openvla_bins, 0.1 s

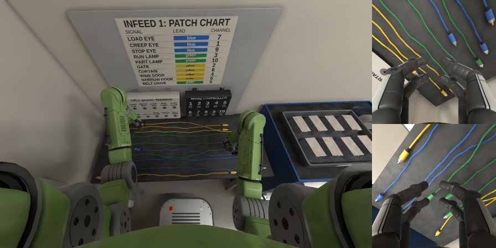R 244 129 744, -2 55 84, -75 -56 35, 18, tips 18 -17 146, 18 17 147, -18 17 147, -18 -17 147. L -287 30 779, 1 54 84, -62 66 -42, 20, tips 18 18 146, 18 -18 146, -18 -17 146, -18 17 146. Base. Head 0 57. Camera 788, 0 -54 -84

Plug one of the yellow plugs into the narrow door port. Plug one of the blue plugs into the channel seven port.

140 136 127 128 136 142 39 128 128 128 128 128 128 128 128 128 128 128 128 113 126 130 127 117 111 40 128 128 128 128 128 128 128 128 128 128 128 128 128 128 128 128 128
